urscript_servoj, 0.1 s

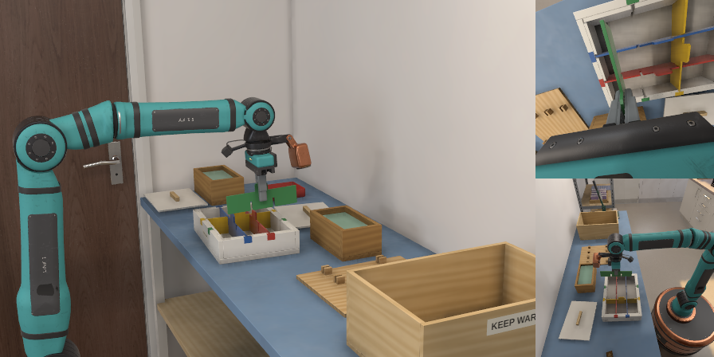R joints -16 -2 95 0 85 1, 620 161 154, 4 1 -100, -26 97 -1, 3. Base. Camera 521 -1769 703, 6 97 -25, 100 -7 -3
servoj([-0.2830, -0.0414, 1.6505, -0.0074, 1.4867, 0.0215])
rq_move(247)
set_base([0.000, 0.000, 0.0000])

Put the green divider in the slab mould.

servoj([-0.3547, -0.0820, 1.7197, -0.0029, 1.4589, 0.1107])
rq_move(255)
set_base([0.000, 0.000, 0.0001])
